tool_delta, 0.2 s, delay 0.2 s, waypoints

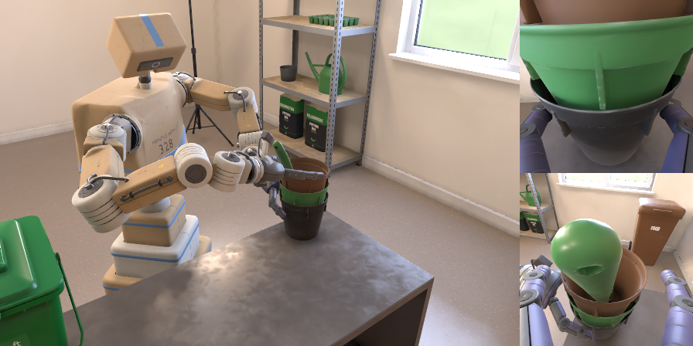R 83 451 925, 66 29 69, 72 -2 -69, 126, tips 0 -75 146, 0 74 146. L 107 594 967, 57 24 -79, -81 0 -58, 109, tips 0 63 146, 0 -62 147. Camera 667, 0 45 89, 100 1 0

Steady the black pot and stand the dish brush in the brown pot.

R501500501500501500500t500499500i500500500 L500500500499500500486t500491501i500513502
